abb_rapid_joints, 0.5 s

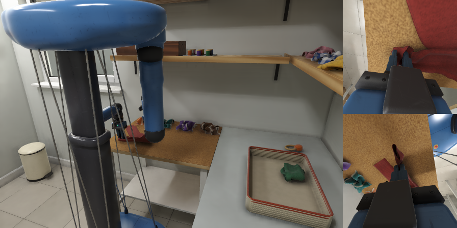R joints -32 -10 122 -6 -106 135, 351 -76 902, 14 -4 -99, -96 26 -14, 4. L joints -3 -9 102 3 -93 8, 379 188 795, 1 -5 -100, 7 -100 5, 18. Torso joints 737. Base. Camera -753 -609 1460, 88 32 -35, 34 -94 -2
T_ROB_R: MoveAbsJ [-31.5,-10.0,122.1,-6.1,-106.2,134.5], vmax, fine, tool0;
T_ROB_R: g_MoveTo 4.2;
T_ROB_L: MoveAbsJ [-3.5,-9.1,102.2,2.5,-92.5,7.7], vmax, fine, tool0;
T_ROB_L: g_MoveTo 18.4;
Set_torso [737.4];
Set_base [0.0,0.0,0.0];

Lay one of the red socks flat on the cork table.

T_ROB_R: MoveAbsJ [-31.4,-10.1,122.2,-6.1,-106.2,134.4], vmax, fine, tool0;
T_ROB_R: g_MoveTo 6.2;
T_ROB_L: MoveAbsJ [-2.7,-9.1,101.8,5.1,-92.2,6.7], vmax, fine, tool0;
T_ROB_L: g_MoveTo 6.7;
Set_base [0.1,-0.1,0.0];
